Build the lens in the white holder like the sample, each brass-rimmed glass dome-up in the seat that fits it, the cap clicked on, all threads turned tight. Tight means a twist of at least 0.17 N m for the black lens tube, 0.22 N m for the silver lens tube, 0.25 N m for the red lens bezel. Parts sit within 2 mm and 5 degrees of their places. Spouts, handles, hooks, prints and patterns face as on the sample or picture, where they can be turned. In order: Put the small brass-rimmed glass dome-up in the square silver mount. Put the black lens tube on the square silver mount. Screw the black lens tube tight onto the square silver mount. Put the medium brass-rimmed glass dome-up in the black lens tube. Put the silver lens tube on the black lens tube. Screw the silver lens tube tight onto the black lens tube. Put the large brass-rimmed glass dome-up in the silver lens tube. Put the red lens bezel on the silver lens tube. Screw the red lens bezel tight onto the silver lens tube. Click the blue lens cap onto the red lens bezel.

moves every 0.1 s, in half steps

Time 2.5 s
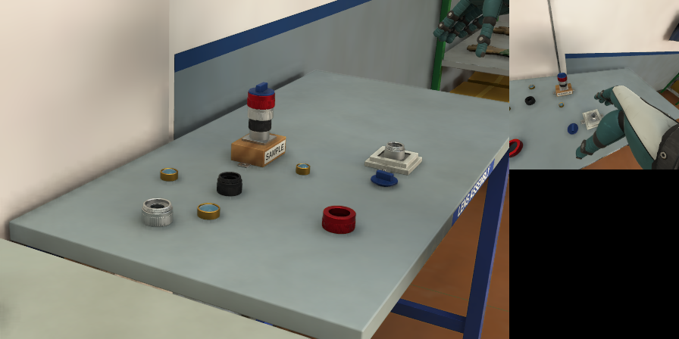C521 R598573603453587485459494591096t515488623i521606624m504606625r487607622l472604602e673587625

R499496496
Rm500498500
Ri498500500m500481499r500489501l500498501
R500498497i496500500m500456485r500458494l502476507
Ri495500500m502446462r502437467l506446496
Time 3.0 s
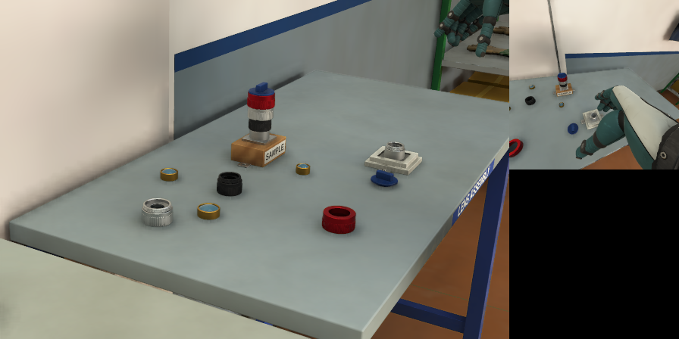C521 R598573603454587485459494591085t515488623i518605624m504570616r487574619l473587608e673587625

Rm502461457r503452448l507440467
Ri498500500m502484471l504464455
Rl501491466
Rm500499494l500501486
Rt500501500i500499500m500500495r500500495l501501494
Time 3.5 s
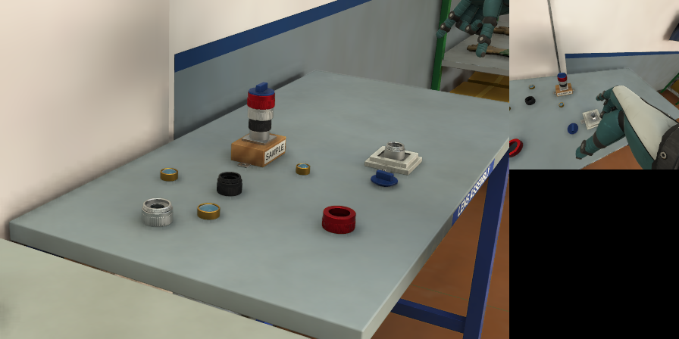C521 R598573603453587485459494591071t515488623i515605624m506543576r490540570l478538562e674587625

R493502495493502501500t500512501i500489501
R483510493483502502500t500515501i500487501
R467526490463506507500t500514501i500485501
R450540486439512510500t500513500i500486500
R441550483420520513500t500513500i500487500
